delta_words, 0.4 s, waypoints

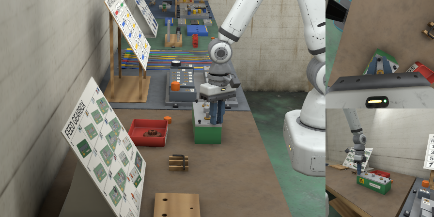R 178 592 1616, 0 100 0, -83 0 -55, 16. Base. Camera 672, 0 33 95, 100 -1 0

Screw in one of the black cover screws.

R down 1 away 1 ccw 31 close 16 B500500500
